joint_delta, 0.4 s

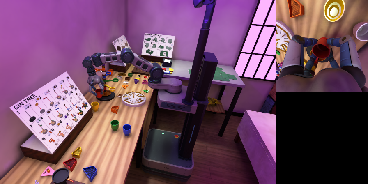R joints -16 -6 52 55 6 85 42, 647 209 110, -20 -9 -98, 89 -44 -14, 47, tips 0 -33 156, 34 0 156, 0 33 156, -32 0 156. Torso joints 592. Base. Camera 102 1253 802, 18 -84 -51, -97 -23 4

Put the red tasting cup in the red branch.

R499500500504498495502486t500502499i494500498m500494498r506500498 B500500500
